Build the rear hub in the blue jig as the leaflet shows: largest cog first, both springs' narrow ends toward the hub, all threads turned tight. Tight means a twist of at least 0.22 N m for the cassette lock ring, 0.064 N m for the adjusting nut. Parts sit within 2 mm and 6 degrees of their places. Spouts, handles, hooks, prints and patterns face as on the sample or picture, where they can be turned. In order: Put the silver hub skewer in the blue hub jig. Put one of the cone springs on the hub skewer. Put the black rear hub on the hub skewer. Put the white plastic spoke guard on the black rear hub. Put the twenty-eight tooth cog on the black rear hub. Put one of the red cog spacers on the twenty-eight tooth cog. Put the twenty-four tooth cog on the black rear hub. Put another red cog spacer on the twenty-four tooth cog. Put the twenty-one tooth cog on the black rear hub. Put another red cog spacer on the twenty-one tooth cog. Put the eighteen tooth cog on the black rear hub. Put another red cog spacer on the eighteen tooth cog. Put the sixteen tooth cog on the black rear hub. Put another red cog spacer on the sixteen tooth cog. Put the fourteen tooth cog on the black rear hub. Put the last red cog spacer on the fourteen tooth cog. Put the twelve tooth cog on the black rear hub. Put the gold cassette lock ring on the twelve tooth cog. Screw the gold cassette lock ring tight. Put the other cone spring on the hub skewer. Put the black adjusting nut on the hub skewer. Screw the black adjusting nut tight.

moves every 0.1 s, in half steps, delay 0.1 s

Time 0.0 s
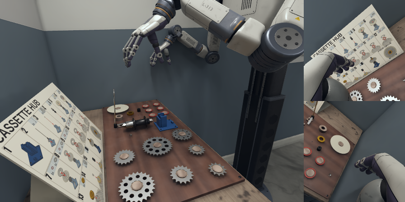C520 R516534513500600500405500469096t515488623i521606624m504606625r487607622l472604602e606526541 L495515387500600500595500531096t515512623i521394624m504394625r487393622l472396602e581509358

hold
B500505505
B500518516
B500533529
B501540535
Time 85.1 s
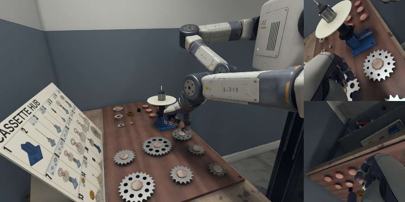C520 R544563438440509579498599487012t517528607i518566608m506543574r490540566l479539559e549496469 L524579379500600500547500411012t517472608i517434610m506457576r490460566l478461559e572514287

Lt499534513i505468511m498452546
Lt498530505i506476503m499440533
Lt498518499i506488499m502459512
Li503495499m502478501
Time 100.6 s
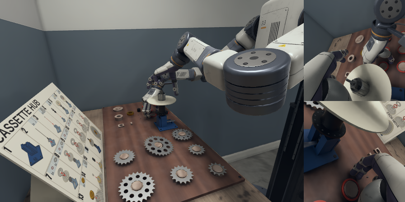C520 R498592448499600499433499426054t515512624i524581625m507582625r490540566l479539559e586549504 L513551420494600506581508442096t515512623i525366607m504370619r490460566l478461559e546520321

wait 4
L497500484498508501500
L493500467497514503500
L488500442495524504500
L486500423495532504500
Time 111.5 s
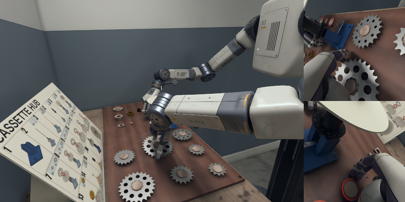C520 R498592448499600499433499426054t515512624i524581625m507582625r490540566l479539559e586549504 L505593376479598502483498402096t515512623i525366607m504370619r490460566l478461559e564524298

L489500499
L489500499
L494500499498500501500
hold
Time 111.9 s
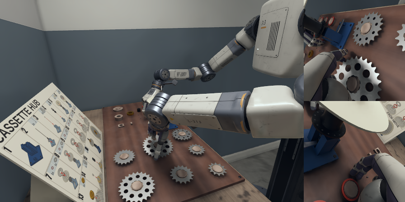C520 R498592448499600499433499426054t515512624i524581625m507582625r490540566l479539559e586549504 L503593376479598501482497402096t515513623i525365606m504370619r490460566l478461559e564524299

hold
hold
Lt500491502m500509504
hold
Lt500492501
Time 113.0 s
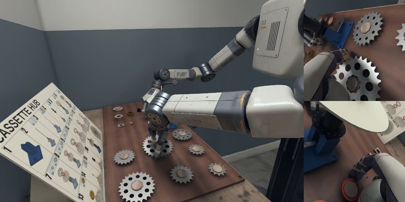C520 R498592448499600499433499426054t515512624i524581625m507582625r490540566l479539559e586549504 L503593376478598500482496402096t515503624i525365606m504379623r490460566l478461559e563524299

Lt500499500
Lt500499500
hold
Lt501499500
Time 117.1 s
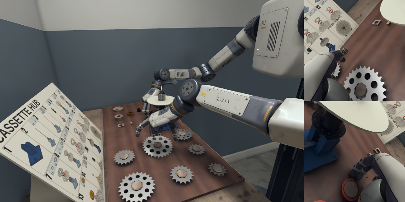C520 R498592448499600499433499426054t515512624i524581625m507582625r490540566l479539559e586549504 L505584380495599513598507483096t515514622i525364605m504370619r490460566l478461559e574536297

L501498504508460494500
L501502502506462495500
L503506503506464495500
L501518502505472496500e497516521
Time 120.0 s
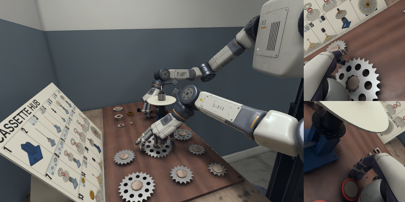C520 R498592448499600499433499426054t515512624i524581625m507582625r490540566l479539559e586549504 L505593380494598519596500527096t514504625i525364605m503378622r490460566l478461559e575546306

hold
hold
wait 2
L498494501
L498488501
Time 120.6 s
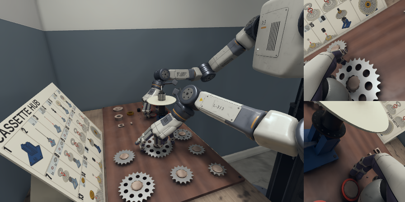C520 R498592448499600499433499426054t515512624i524581625m507582625r490540566l479539559e586549504 L505593380494598519596500527096t514505625i525364605m504379623r490460566l478461559e575546306

L498478501
L500474500
L500478500m499489496
Lm498488496
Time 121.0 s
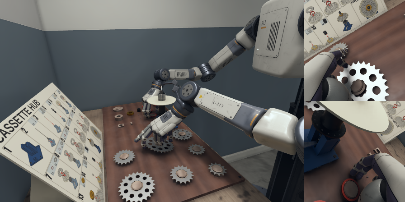C520 R498592448499600499433499426054t515512624i524581625m507582625r490540566l479539559e586549504 L505589380494598519596500527096t513496626i525364605m505389626r490460566l478461559e575545306

Lm498489496
Lm500499499
hold
Li500501500m501503501
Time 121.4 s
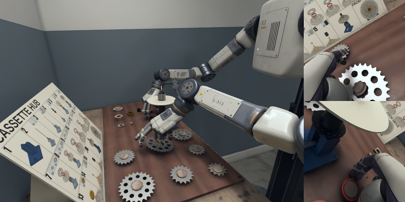C520 R498592448499600499433499426054t515512624i524581625m507582625r490540566l479539559e586549504 L505588380494598519596500527096t513496627i525364605m503378622r490460566l478461559e574544306

hold
Li500499499
hold
hold
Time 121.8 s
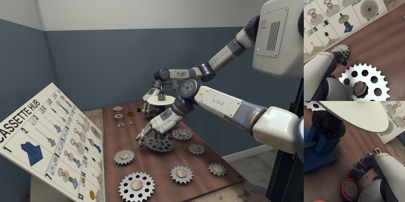C520 R498592448499600499433499426054t515512624i524581625m507582625r490540566l479539559e586549504 L505588380494598519596500527096t513496627i525367608m504380623r490460566l478461559e574544306

Lt502517496m500490496
Li500499499
hold
Lm500498499
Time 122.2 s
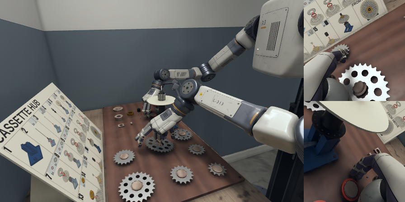C520 R498592448499600499433499426054t515512624i524581625m507582625r490540566l479539559e586549504 L505588380494598519596500527096t515510623i525365607m504371619r490460566l478461559e574544306

hold
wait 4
L500488500497506500500
L503480500496514501500
L502480499494524502500
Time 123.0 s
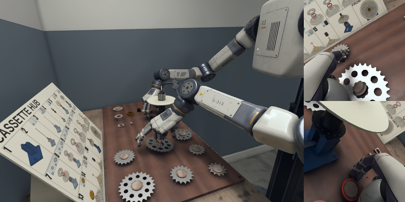C520 R498592448499600499433499426054t515512624i524581625m507582625r490540566l479539559e586549504 L505587381495598519597500526096t516513623i525366607m504370619r490460566l478461559e574544305

L502492499493532504500
L500498500490538503500
L502500499488540505500
L502500499488540505500e495470478
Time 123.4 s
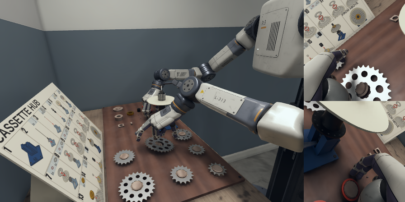C520 R498592448499600499433499426054t515512624i524581625m507582625r490540566l479539559e586549504 L505585380496599514600503505096t516513623i525366607m504370619r490460566l478461559e574540302

L502500499488540505500
L502498499490538503500
L502500499490540503500
L503500500488540505500
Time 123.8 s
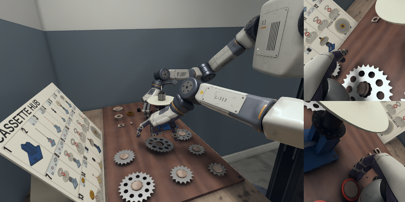C520 R498592448499600499433499426054t515512624i524581625m507582625r490540566l479539559e586549504 L506585380496600507597506477096t516513623i525366607m504370619r490460566l478461559e573535298

L502500499488540505500
L503498500490538503500
L502498499490540503500
L502500499488540505500
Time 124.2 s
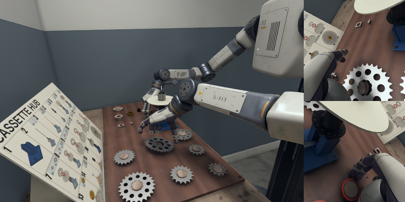C520 R498592448499600499433499426054t515512624i524581625m507582625r490540566l479539559e586549504 L506585380494600500587506451096t516513623i525366607m504370619r490460566l478461559e572530295

L502500499488540505500
L503500500490540503500
L502500499490538503500
L502500499488538505500
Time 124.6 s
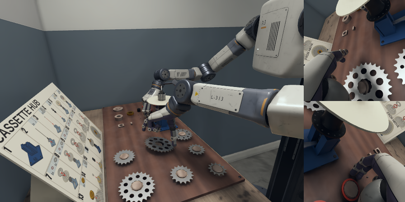C520 R498592448499600499433499426054t515512624i524581625m507582625r490540566l479539559e586549504 L506585379490599494569503428096t516513623i525366607m504370619r490460566l478461559e570526294

L502500499488540505500
L502502499491540505500
L503506497491536505500e487480500
L503518500493528504500
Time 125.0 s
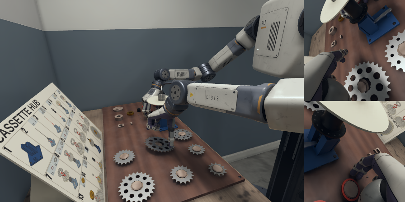C520 R498592448499600499433499426054t515512624i524581625m507582625r490540566l479539559e586549504 L506585379485598490547499412096t516513623i525366607m504370619r490460566l478461559e568522294

L502528499494518502500
L501524502497510500500
hold
L500500500
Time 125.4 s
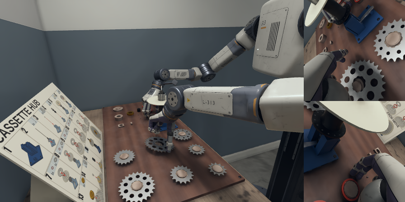C520 R498592448499600499433499426054t515512624i524581625m507582625r490540566l479539559e586549504 L507589379481598489534496406096t516513623i525366607m504370619r490460566l478461559e566521295

hold
hold
L500510500
L500518500
L500524500
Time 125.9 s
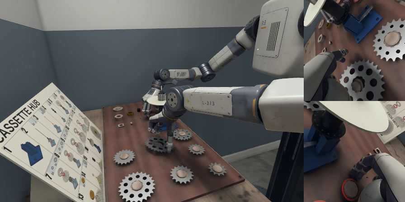C520 R498592448499600499433499426054t515512624i524581625m507582625r490540566l479539559e586549504 L507589379481598489533496406096t516513623i525366607m504370619r490460566l478461559e566522295

L500520500
hold
L500504500
hold
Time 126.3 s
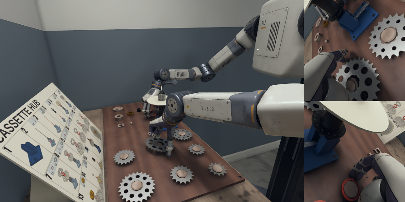C520 R498592448499600499433499426054t515512624i524581625m507582625r490540566l479539559e586549504 L507593378481598489533496406096t516513623i525366607m504370619r490460566l478461559e567523295

hold
Lt499488502m500510504
hold
hold
Lt500493501m500504502
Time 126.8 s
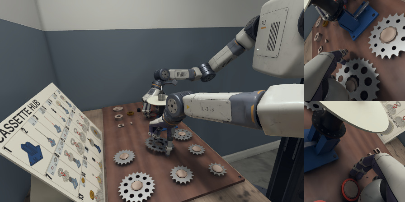C520 R498592448499600499433499426054t515512624i524581625m507582625r490540566l479539559e586549504 L507593378481598489533496406096t515505624i525366607m504377622r490460566l478461559e567523295

Lt500490500m500507502
Lt500489501m500509503
Lm501512503
Lm502516505
Lt498492501m502519505
hold
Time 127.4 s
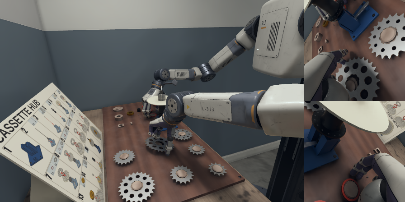C520 R498592448499600499433499426054t515512624i524581625m507582625r490540566l479539559e586549504 L507593379481598489533496406096t516503624i525366607m504377621r490460566l478461559e567523295

hold
hold
hold
hold
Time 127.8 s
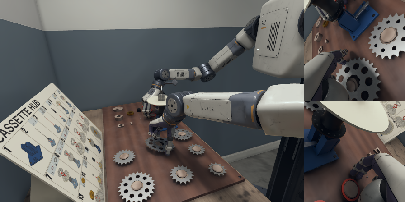C520 R498592448499600499433499426054t515512624i524581625m507582625r490540566l479539559e586549504 L507593379481598489533496406096t515505624i525366607m505379622r490460566l478461559e567523296

hold
L500498500
L500494500
hold
L500496500
hold
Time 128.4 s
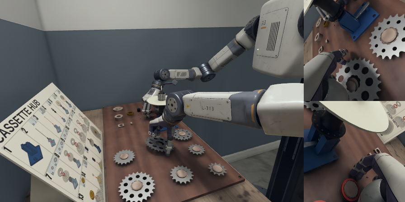C520 R498592448499600499433499426054t515512624i524581625m507582625r490540566l479539559e586549504 L507593379481598489533496406096t515505624i525366607m505379622r490460566l478461559e567523295

hold
L500492500500500497500
L500488500503500495500
L497488500504500492500
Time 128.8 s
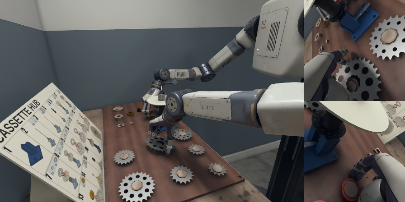C520 R498592448499600499433499426054t515512624i524581625m507582625r490540566l479539559e586549504 L507592379483598489533495406096t515505624i525366607m505379622r490460566l478461559e566523295

L497490500507500489500
L497492500505500488500
L499494498505500488500
L499494498505500488500
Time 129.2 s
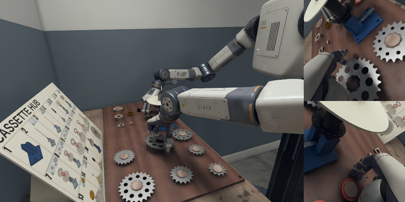C520 R498592448499600499433499426054t515512624i524581625m507582625r490540566l479539559e586549504 L507590378490599493533496406096t515505624i525366607m505379622r490460566l478461559e566522295

L499492498508500488500
L497494500508500488500
L499494498507500489500
L499494498505500491500
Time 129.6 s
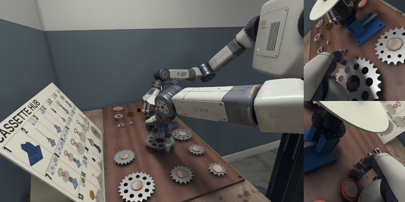C520 R498592448499600499433499426054t515512624i524581625m507582625r490540566l479539559e586549504 L507589379498600498533498406096t515505624i525366607m505379622r490460566l478461559e565521296

L498494501505500491500
L498496501
hold
hold
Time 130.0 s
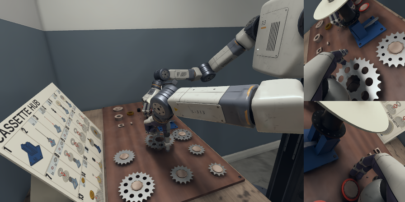C520 R498592448499600499433499426054t515512624i524581625m507582625r490540566l479539559e586549504 L507588379504600500533499405096t515505624i525366607m505379622r490460566l478461559e564522297

L501480502500498500500
L502458506500496500500
L502428512501496502500
L503410516501494502500e494462490
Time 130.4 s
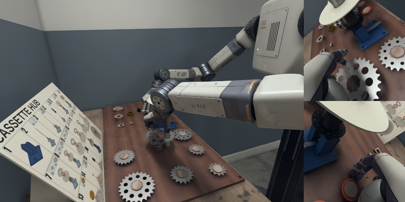C520 R498592448499600499433499426054t515512624i524581625m507582625r490540566l479539559e586549504 L507583379504600500534499406096t515505624i525366607m505379622r490460566l478461559e564520296

L503394519501494502500
L504390520500492500500
L503392526500492500500
L503394531500492500500
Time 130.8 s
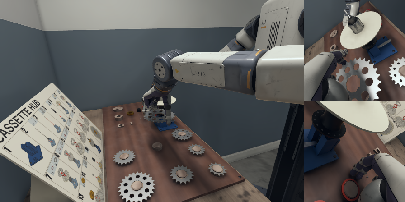C520 R498592448499600499433499426054t515512624i524581625m507582625r490540566l479539559e586549504 L507562383503600501539500408096t515505624i525366607m505379622r490460566l478461559e563513294

L505396543503494500500
L507406552503492500500
L511426572503492500500e458470537
L512452589501492502500e450480555
